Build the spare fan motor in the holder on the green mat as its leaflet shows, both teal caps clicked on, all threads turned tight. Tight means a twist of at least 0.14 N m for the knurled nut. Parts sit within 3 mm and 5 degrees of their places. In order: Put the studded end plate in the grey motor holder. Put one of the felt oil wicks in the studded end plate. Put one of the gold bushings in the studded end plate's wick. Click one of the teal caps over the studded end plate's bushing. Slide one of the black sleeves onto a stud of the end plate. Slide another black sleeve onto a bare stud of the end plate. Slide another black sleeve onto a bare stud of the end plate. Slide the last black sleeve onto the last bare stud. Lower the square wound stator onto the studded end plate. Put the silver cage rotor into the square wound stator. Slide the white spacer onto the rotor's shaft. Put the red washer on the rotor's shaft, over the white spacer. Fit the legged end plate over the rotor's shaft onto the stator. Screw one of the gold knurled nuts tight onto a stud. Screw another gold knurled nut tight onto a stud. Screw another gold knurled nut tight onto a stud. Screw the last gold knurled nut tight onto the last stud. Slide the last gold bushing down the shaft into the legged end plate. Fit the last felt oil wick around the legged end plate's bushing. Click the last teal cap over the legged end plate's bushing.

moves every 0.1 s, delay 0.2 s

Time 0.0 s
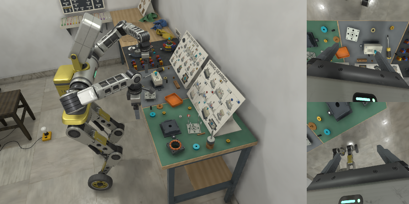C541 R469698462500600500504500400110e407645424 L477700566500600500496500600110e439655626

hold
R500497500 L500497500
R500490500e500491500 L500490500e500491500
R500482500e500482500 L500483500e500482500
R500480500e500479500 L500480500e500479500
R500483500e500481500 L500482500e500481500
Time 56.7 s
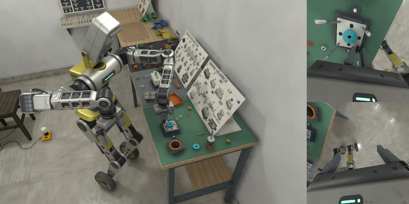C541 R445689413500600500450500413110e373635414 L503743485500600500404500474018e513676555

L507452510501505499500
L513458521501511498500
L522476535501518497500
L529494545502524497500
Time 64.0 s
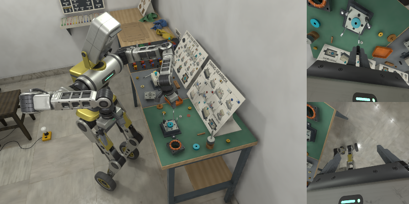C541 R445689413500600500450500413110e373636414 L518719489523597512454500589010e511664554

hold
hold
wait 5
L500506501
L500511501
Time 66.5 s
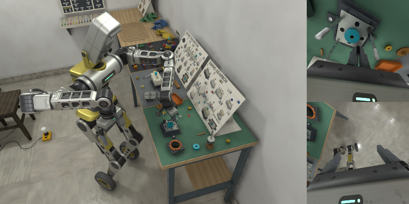C541 R445689413500600500450500413110e373636414 L518746489523597512454500589010e512677553

L500500500500500500508
hold
hold
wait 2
L500489500500500500506
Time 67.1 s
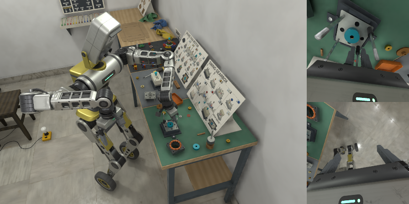C541 R445689413500600500450500413110e373636414 L518746489523597512454500589018e512677553

L500476500
L500460500
L500450503e498471504
L499453515500498500500
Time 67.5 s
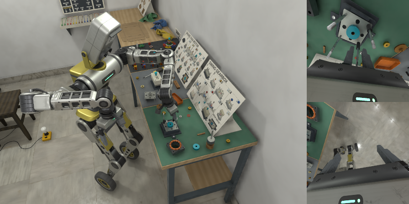C541 R445689413500600500450500413110e373636414 L518739489523597512454500589024e513675553

L499464531499497501500
L499484546498495503500
L499503555497494503500
L499511559497494503500
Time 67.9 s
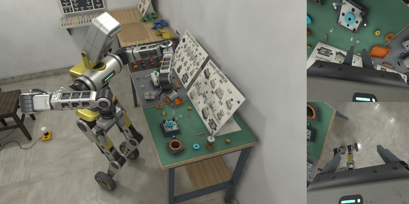C541 R445689413500600500450500413110e373636414 L517722496522597511452501588024e513664561

L498511560498494504500
L498511560498494504500
L499512560498494503500
L499512560498494503500
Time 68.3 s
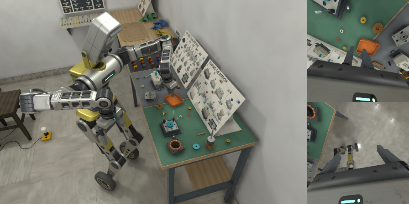C541 R445689413500600500450500413110e373636414 L516725524516598508444502583024e511668589

L498511559498494504500
L498511559498494504500
L499511559498493504500
L498511559499493504500
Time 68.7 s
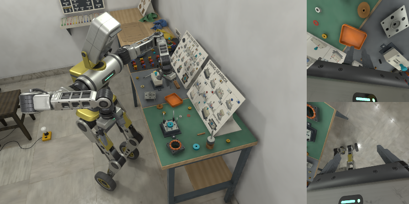C541 R445689413500600500450500413110e373636414 L515729551511599505436503577024e498674616

L498510559499494503500
L499510559499494503500e447513529
L499510558498494503500
L499510552498495503500
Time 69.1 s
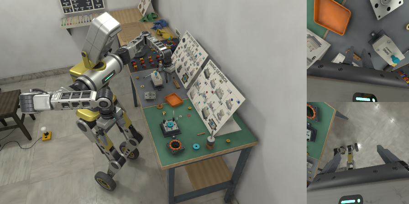C541 R445689413500600500450500413110e373636414 L513734577505600502429502570024e475680635

L499510544500496503500
L499511526500497502500
L500510509
L500506502
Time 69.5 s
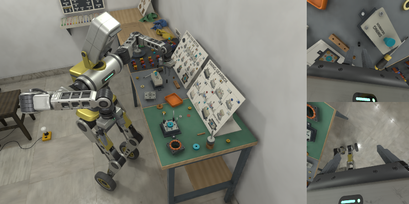C541 R445689413500600500450500413110e373636414 L512739598500600500424500565024e456684642

L500502500
hold
hold
L500508499
L501516499e503501499
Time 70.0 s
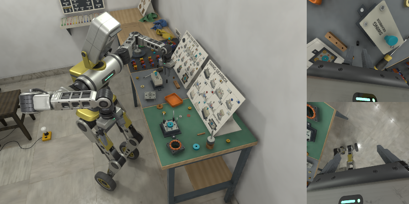C541 R445689413500600500450500413110e373636414 L512741599500600500424500565024e454684643

L501520500e503501499
L500521501e502501499
L500519501501500500500e504499499
L501515500e504501499
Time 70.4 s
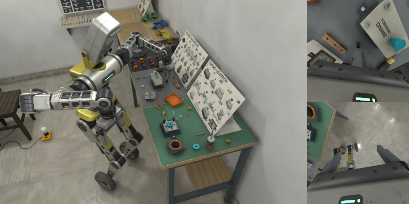C541 R445689413500600500450500413110e373636414 L513747599500600500424500565024e455684642

L500511500e503500499
L500507500e501499500
L500504500
hold
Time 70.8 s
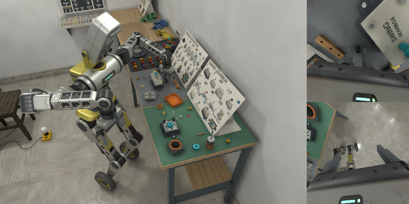C541 R445689413500600500450500413110e373635414 L513754599500600501424499565024e457684642

hold
hold
L499500500500500500476
hold
L500500500
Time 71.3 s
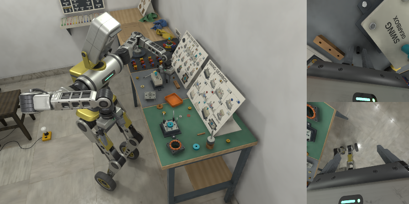C541 R445689413500600500450500413110e373636414 L513755599500600501424500565024e457684642

hold
hold
hold
hold
hold
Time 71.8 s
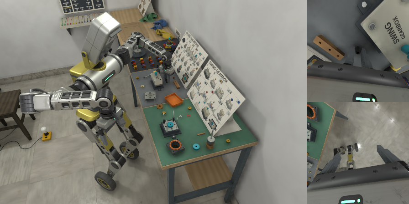C541 R445689413500600500450500413110e373636414 L512755599500600501424499565011e457684642

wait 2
L500497490
L501493478
L502489464
L503486453
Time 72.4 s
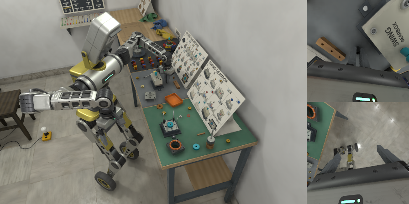C541 R445689413500600500450500413110e373636414 L513754596500600501424500565011e458684642

L503484447
L503483445
L502483444
L502483444499500500500e543488465
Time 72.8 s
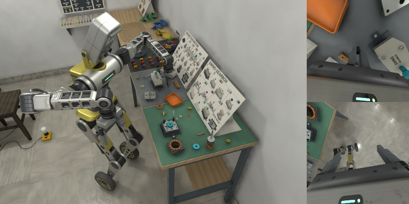C541 R445689413500600500450500413110e373636414 L514748575500600501424499565011e474681636

L503483444e541485461
L504483444e538485457
L503483444e534485452
L503482444
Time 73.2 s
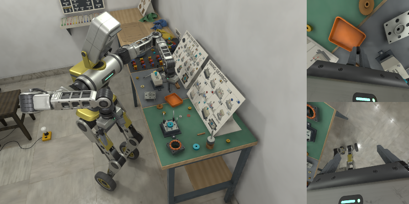C541 R445689413500600500450500413110e373635414 L516740550500600501424500565011e494676621

L503483444
L502483444
L502483444
L503483444
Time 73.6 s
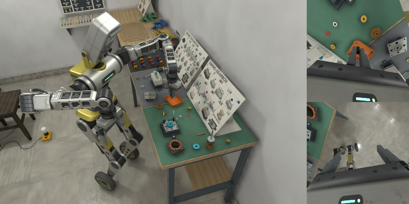C541 R445689413500600500450500413110e373636414 L518732525500600501424499565011e508670599

L503483444e505490445
L503483444e500489446
L503483445e496492446
L503484446e491493446
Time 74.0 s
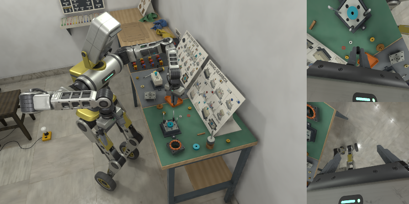C541 R445688413500600500450500413110e373635414 L520725500500600501424499565011e513666575

L503486451e488495452
L503490460
L502499476
L501506492
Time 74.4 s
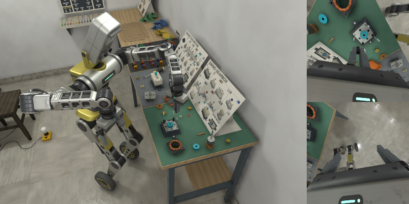C541 R445689413500600500450500413110e373636414 L521718478500600501424499565011e510663551

L502506500
hold
hold
hold
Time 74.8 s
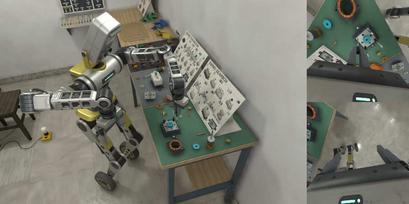C541 R445689413500600500450500413110e373636414 L522719474500600500424500565011e508664544

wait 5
L500506501
L500511502
L500511502
L500508500
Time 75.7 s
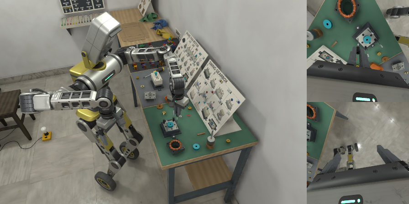C541 R445689413500600500450500413110e373636414 L522720474500600500424500565011e509664544

L500507500
L500509500
L500516500
L500523500
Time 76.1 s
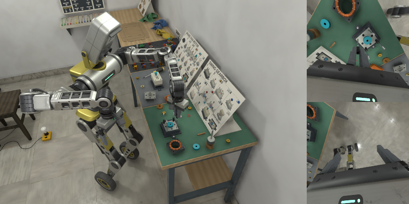C541 R445689413500600500450500413110e373636414 L522724474500600500424500565011e509666545

L500527500
L500529500
L500529500
L500526500
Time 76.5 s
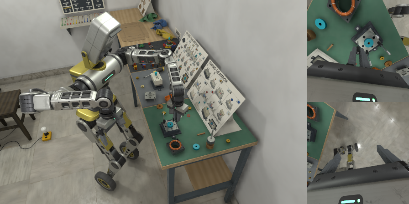C541 R445689413500600500450500413110e373636414 L522734474500600501424500565011e510671545

L500519500
L500512500
L500505500
L500502500
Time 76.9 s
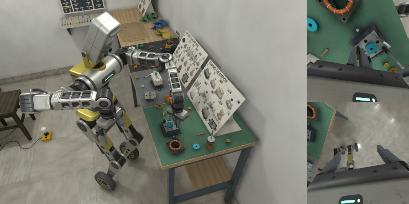C541 R445689413500600500450500413110e373636414 L522744474500600501424500565011e510676544

hold
hold
L500500500500500500510
L500500500500500500507
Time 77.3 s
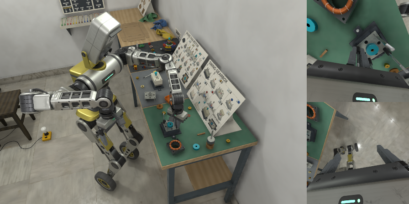C541 R445689413500600500450500413110e373636414 L522746474500600500424500565011e510677544

hold
hold
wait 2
L500488500500500500506
L500474500
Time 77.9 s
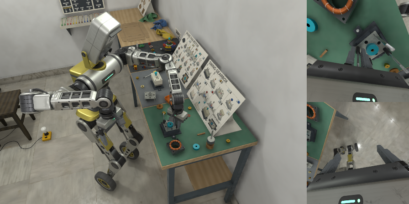C541 R445689413500600500450500413110e373636414 L522746474500600500424500565018e510677544

L500458500
L499449503
L498452517500497500500
L496464534500495500500
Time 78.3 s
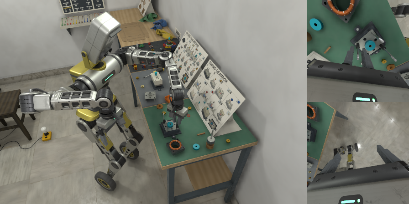C541 R445689413500600500450500413110e373636414 L522736474500600500424500565024e510672545

L494482549500493500500
L493498558501491500500e507493558
L493506563501491501500e503497561
L492506563500491501500
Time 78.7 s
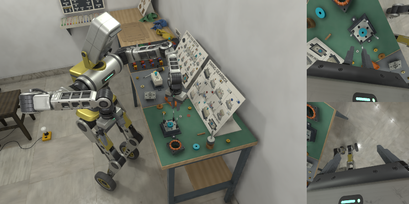C541 R445689413500600500450500413110e373636414 L520720487501600500420501559024e512663559

L492506563500491501500
L492506562501491501500
L492506562501490501500
L492506563501490500500
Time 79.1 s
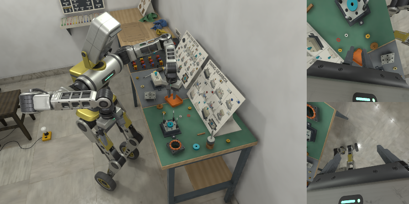C541 R445689413500600500450500413110e373636414 L516722515501600499412501548024e511664587

L492507563501491500500
L492507563501491501500
L492506563501491501500
L492505563500491500500
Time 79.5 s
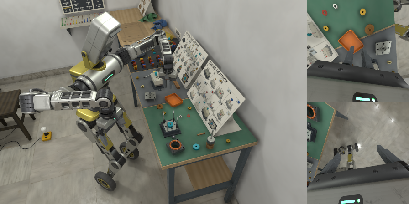C541 R445689413500600500450500413110e373636414 L512724542501600500406501535024e500670613

L493506562500491500500
L492506562501491501500e443527532
L492506563501491501500e441528525
L492507563501491500500e439521519
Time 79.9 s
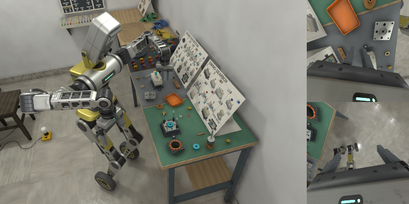C541 R445689413500600500450500413110e373636414 L508726569501600499402501521024e477680634

L492507563501491500500e440504514
L492506563501491500500e443489510
L492505564501491500500e451490504
L493504563501491500500e460497500
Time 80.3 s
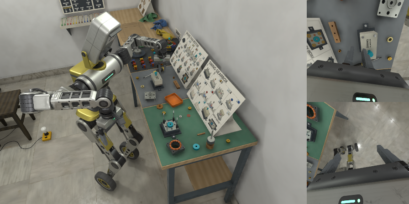C541 R445688413500600500450500413110e373635414 L504729596500600499400500508024e450688643

L493505563501491500500e467501498
L492506562501491500500e473502497
L492506562500490500500e480501497
L493507560500491500500e487499498
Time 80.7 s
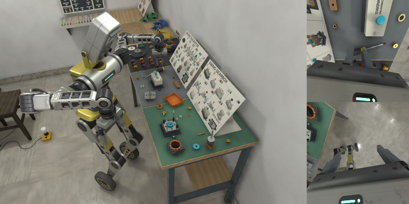C541 R445689413500600500450500413110e373636414 L500731624500600500400500494024e431686643

L494513548501493500500e494500499
L496519534501495500500e497504499
L498519518e499505499
L500514505e499505499
